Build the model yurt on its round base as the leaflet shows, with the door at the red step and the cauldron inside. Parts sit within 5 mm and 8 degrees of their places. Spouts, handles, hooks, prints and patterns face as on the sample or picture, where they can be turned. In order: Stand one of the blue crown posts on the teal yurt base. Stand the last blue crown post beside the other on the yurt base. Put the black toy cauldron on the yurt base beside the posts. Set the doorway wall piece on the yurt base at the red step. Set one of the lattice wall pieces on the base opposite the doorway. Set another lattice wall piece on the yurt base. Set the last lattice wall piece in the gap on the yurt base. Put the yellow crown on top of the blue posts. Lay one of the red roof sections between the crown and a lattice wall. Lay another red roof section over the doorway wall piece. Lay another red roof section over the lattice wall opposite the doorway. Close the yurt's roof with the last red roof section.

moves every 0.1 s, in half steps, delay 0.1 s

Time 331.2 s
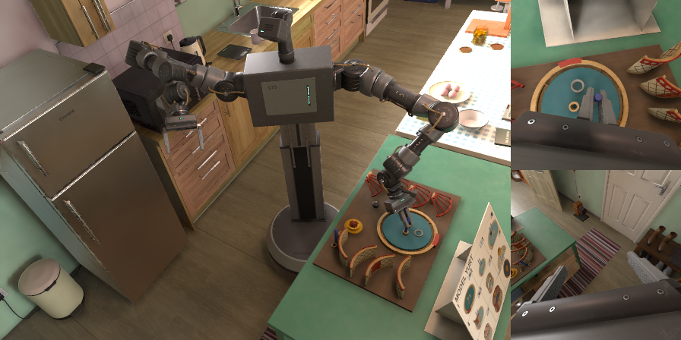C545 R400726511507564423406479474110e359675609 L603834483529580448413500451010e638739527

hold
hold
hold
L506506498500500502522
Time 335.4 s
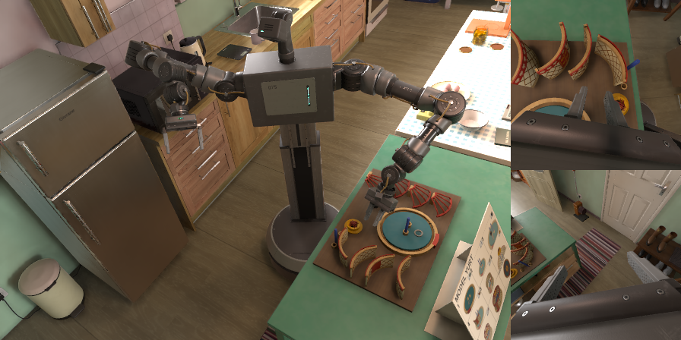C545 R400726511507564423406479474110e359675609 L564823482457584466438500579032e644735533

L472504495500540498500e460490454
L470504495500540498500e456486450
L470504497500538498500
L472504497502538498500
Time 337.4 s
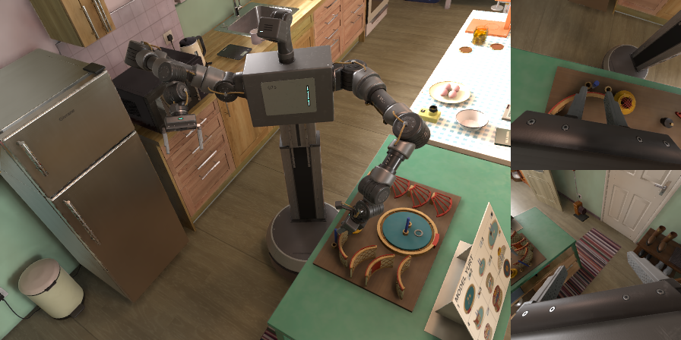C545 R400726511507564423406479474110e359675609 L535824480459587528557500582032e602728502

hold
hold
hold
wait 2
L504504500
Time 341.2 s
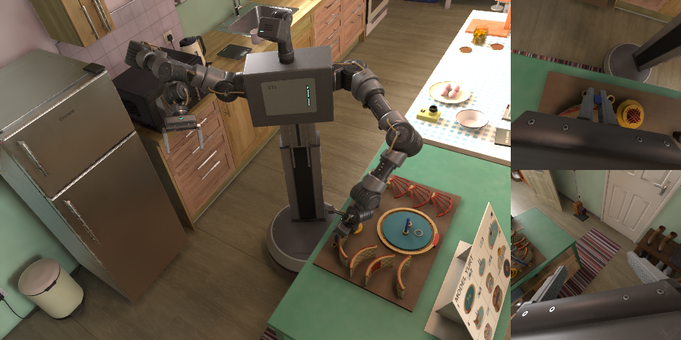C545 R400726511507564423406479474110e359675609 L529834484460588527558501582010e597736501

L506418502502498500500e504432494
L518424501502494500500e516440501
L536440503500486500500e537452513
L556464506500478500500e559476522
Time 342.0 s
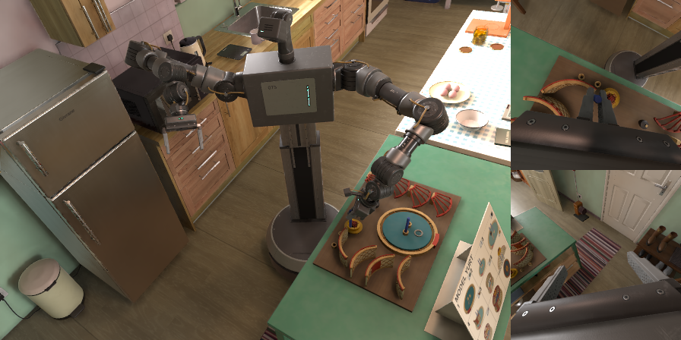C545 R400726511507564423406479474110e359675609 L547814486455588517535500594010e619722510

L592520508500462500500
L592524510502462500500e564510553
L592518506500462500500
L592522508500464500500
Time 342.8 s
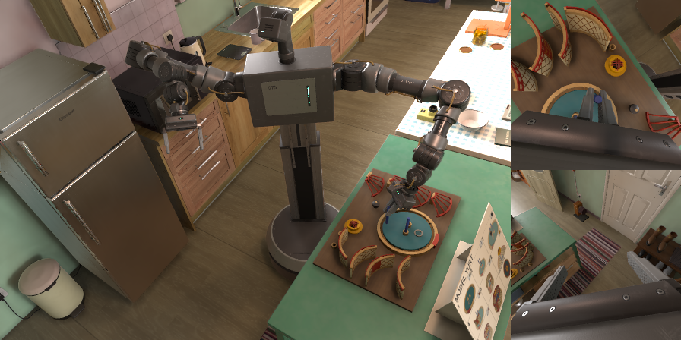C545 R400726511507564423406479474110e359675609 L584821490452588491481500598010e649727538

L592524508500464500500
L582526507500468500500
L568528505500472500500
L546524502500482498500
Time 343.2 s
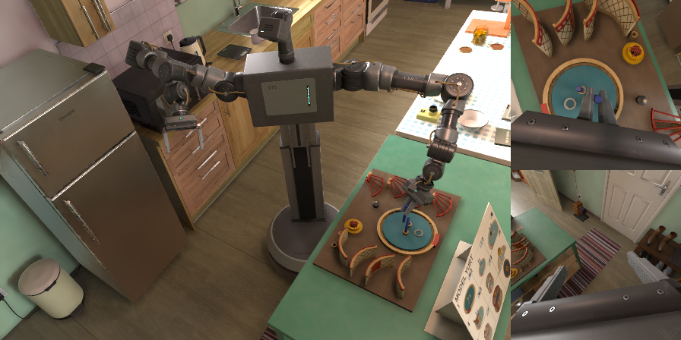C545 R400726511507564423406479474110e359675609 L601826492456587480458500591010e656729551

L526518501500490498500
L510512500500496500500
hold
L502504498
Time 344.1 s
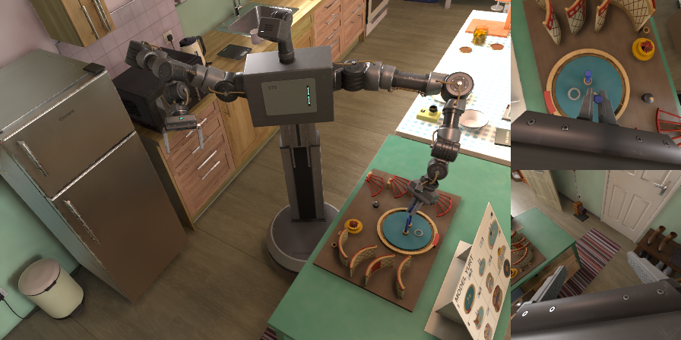C545 R400726511507564423406479474110e359675609 L606828493458588476452501588010e657730555

L502506498
L502510500
L502514500e496494488
L502516500
L502514498500498502500
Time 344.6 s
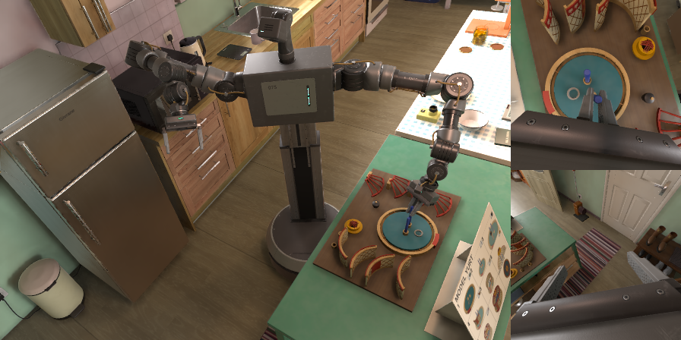C545 R400726511507564423406479474110e359675609 L606830493458588476452501588010e657730554

L502516500
L502516500
L502516498
L502516498
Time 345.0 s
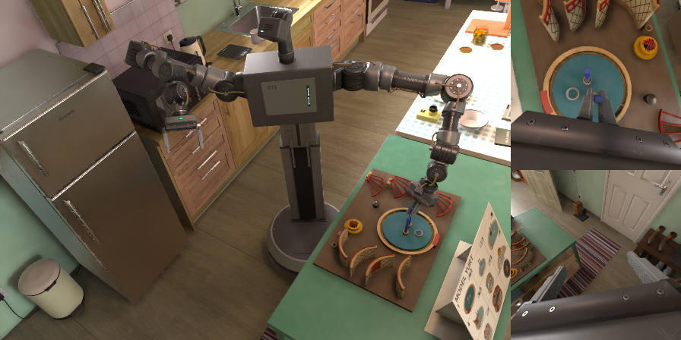C545 R400726511507564423406479474110e359675609 L606832493458587476451500587010e657731553

L502518498
L502520498
L502522498
L504522498
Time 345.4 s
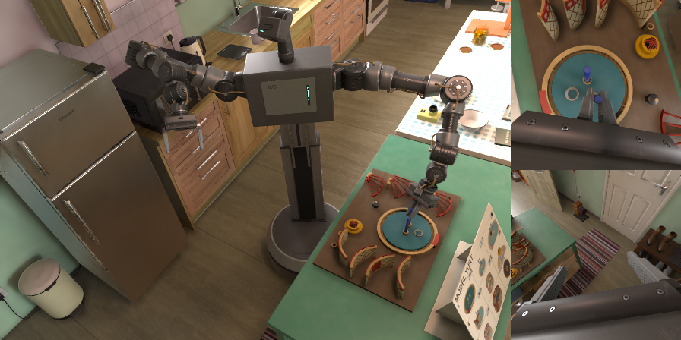C545 R400726511507564423406479474110e359675609 L606834493458587476451500587010e656731552

L504522498
L502522498
L502524500
L502530498
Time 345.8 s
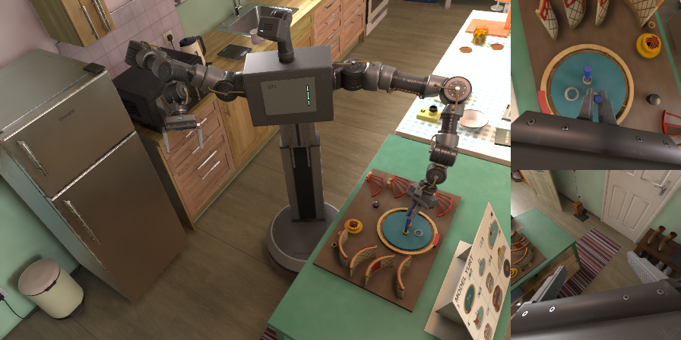C545 R400726512507564423406479474110e359675609 L606835493458587476451501587010e656732552

L504534498e496514494
L504540498e494518490
L504544498e494518490
R512504488 L506508494e500496498
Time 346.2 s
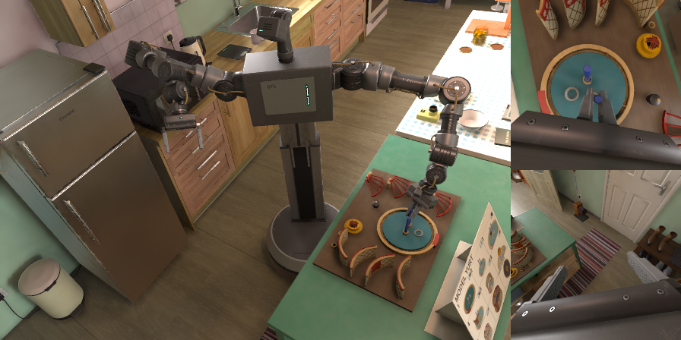C545 R400726512507564423406479474110e359675609 L606835493458587475451501587010e656733552

L506508496
hold
R506498498500500500500
R502498502
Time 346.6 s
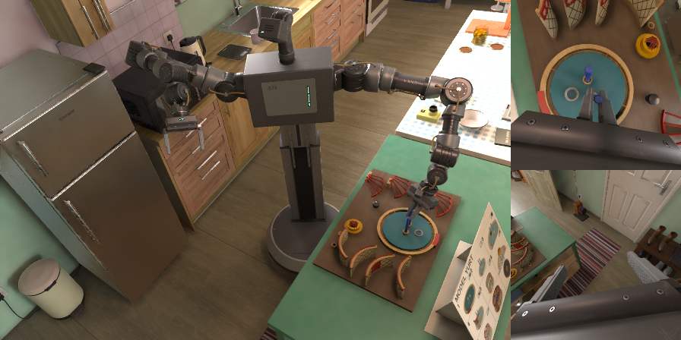C545 R401727511507564423406479474110e359675609 L606835493457587477451499587010e656733552

hold
L502508498500500500522
hold
hold
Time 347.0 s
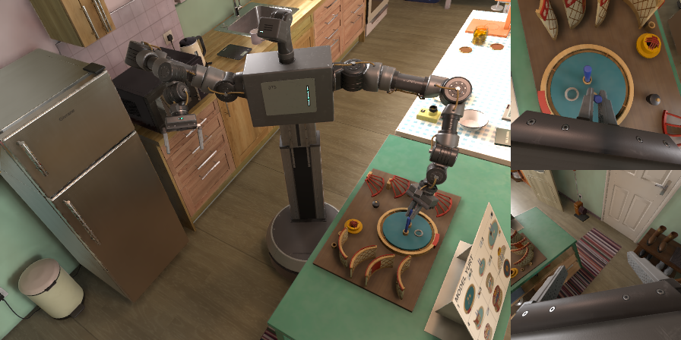C545 R400727511507564423406479474110e359675609 L606835493457587476451500587014e656733552

hold
L502502500
L504498502
L508490502
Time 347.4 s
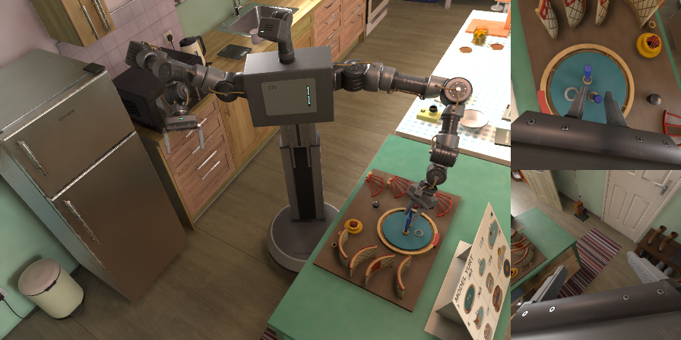C545 R401727511507564423406479474110e359675609 L606835493457587476451500587032e656733552

L512480504
L516472505
L518466507
L518468507
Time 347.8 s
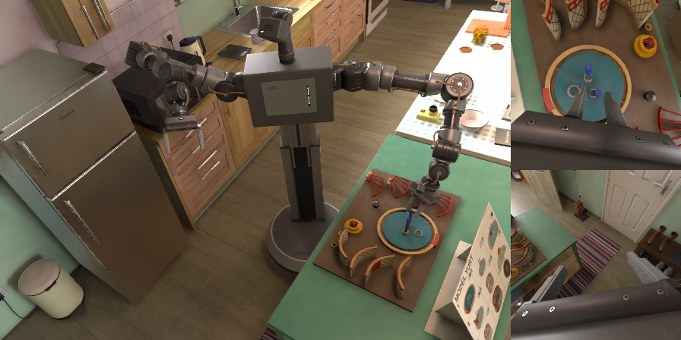C545 R401727511507564423406479474110e359675609 L609830495457587476451500587032e658731556

L514476505
L508486504
L500490506502498500500
L493490514500494502513
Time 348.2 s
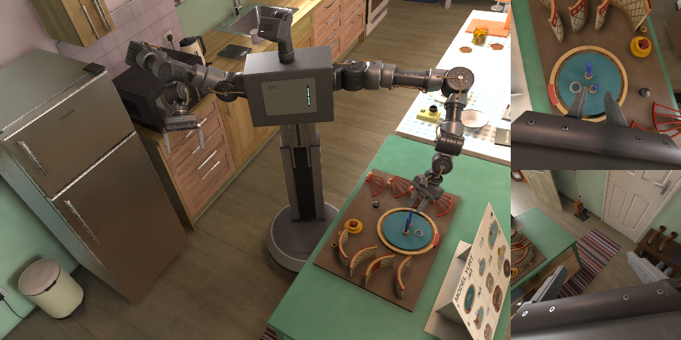C545 R401727511507564423406479474110e359675609 L611824496458587476451500587032e660729561

L481492531498488504500
L470498549498482504500
L461510566496478504500
L457524574494474506500
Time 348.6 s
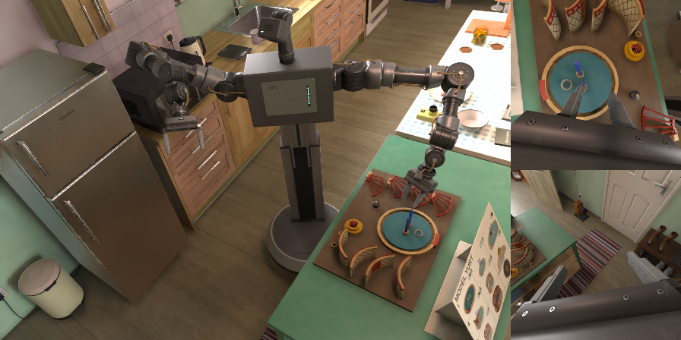C545 R401727511507564423406479474110e359675609 L605823504459586471443500582045e662728567

L455536576494472508500
L455544574494472508500
L453548576494474506500
L455548574494474504500
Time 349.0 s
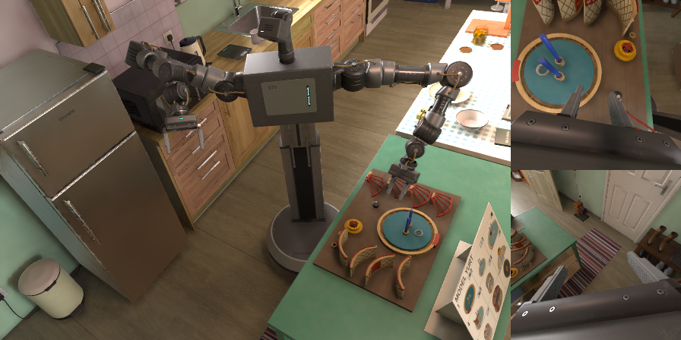C545 R401727511507564423406479474110e359675609 L596829519462583459428501569045e663730575

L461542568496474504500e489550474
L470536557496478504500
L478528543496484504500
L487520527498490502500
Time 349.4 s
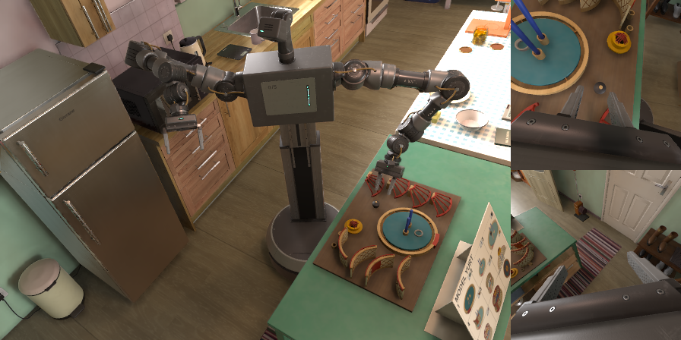C545 R401727511507564423406479474110e359675609 L587837533467581451418500557045e662738571

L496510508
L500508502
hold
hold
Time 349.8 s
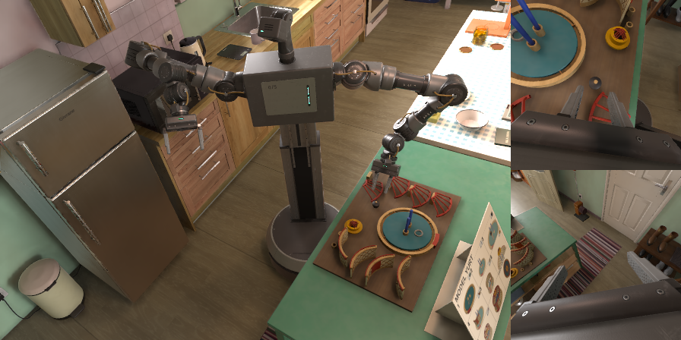C545 R401727511507564423406479474110e359675609 L586838535468580450416501554045e660742570

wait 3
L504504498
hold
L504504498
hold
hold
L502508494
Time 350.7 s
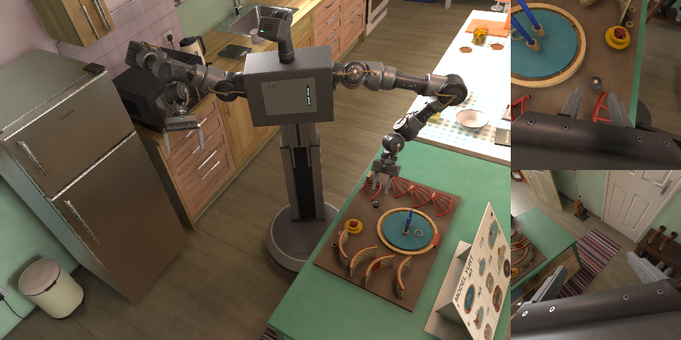C545 R401727511507564423406479474110e359675609 L586838535468580450416500555045e660742570

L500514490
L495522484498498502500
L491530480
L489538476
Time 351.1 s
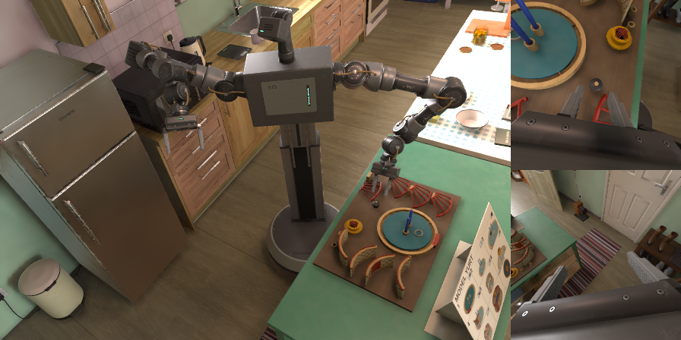C545 R401727511507564423406479474110e359675609 L585841533468580449416500554045e660744569

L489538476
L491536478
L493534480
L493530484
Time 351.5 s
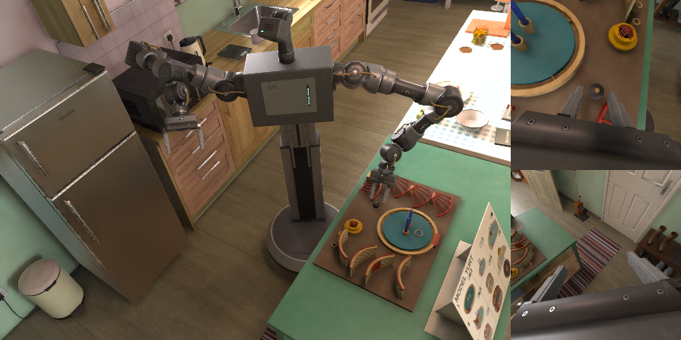C545 R401727511507564423406479474110e359675609 L583848529468580449416500554045e656751563

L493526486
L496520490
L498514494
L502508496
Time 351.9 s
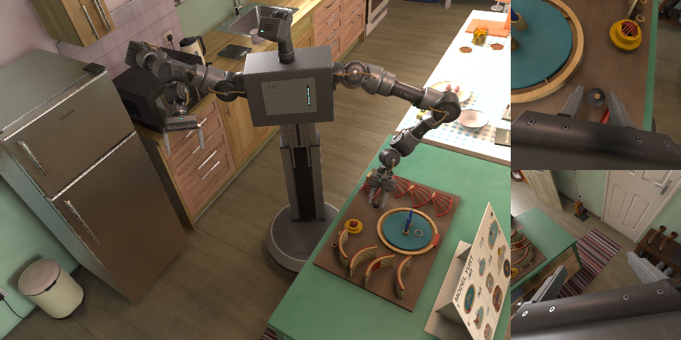C545 R401727511507564423406479474110e359675609 L581852527468580449416500554045e654755560

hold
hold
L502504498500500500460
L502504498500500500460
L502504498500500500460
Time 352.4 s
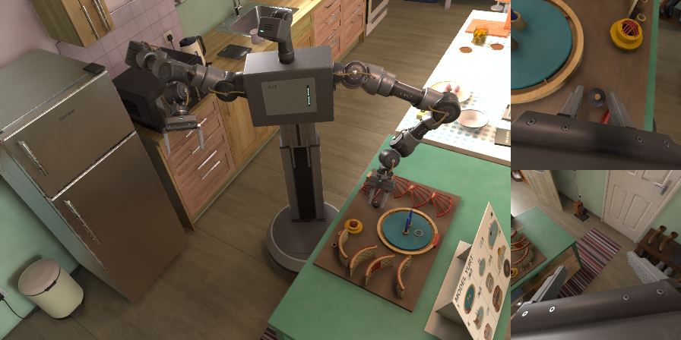C545 R401727511507564423406479474110e359675609 L581853526468580449416500554044e654755560

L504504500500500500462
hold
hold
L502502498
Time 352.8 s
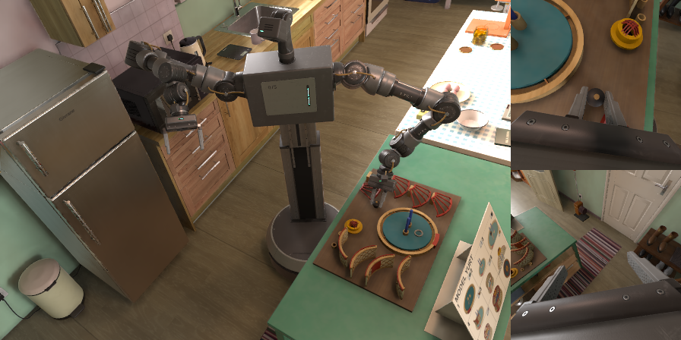C545 R401727511507564423406479474110e359675609 L581853526468580449416500554030e654755560

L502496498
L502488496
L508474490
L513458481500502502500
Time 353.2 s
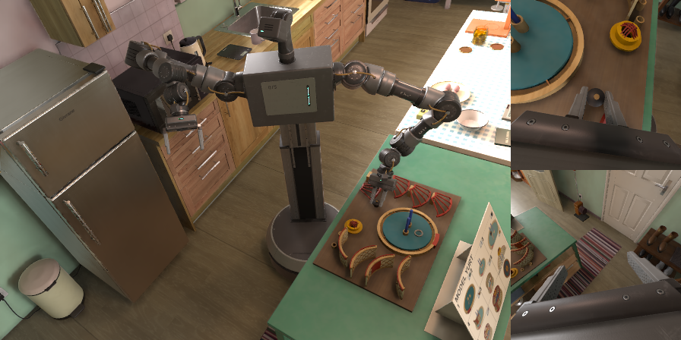C545 R401727511507564423406479474110e359675609 L581851526468580449416500554030e654754560

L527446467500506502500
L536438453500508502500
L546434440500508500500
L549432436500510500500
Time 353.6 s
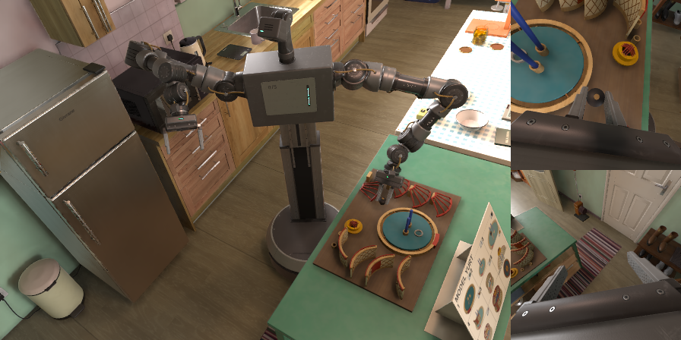C545 R401727511507564423406479474110e359675609 L587838519465579450418500557030e659743565

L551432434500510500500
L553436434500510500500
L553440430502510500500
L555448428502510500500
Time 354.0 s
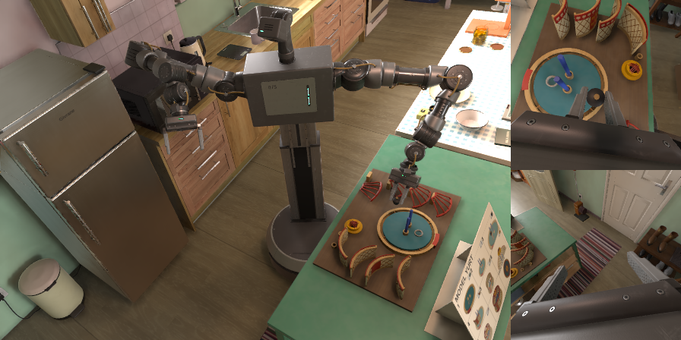C545 R401727511507564423406479474110e359675609 L597824505462579452422500563030e662731571

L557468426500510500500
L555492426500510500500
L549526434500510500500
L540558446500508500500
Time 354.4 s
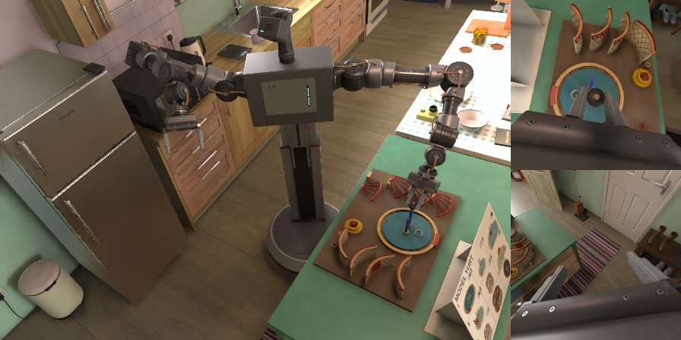C545 R401727511507564423406479474110e359675609 L608818491458579456427500569030e662729570

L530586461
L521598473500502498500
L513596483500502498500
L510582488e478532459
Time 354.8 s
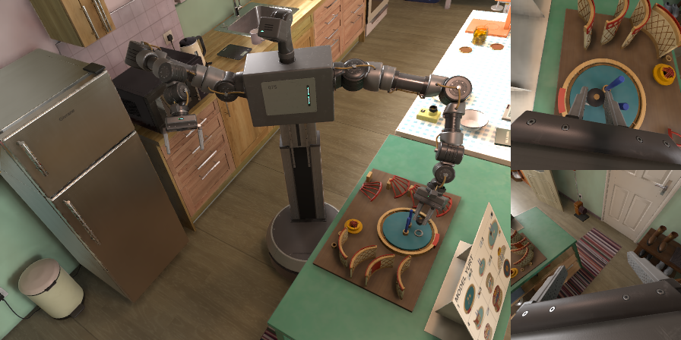C545 R401727511507564423406479474110e359675609 L613834483457580458430500571030e658736559

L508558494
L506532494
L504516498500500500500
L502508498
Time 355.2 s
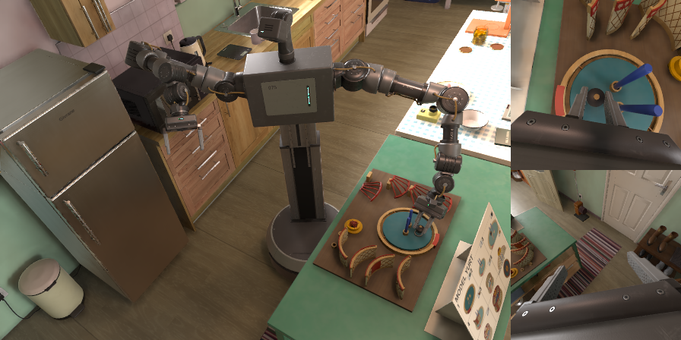C545 R401727511507564423406479474110e359675609 L614844482457580458430500571030e655742553

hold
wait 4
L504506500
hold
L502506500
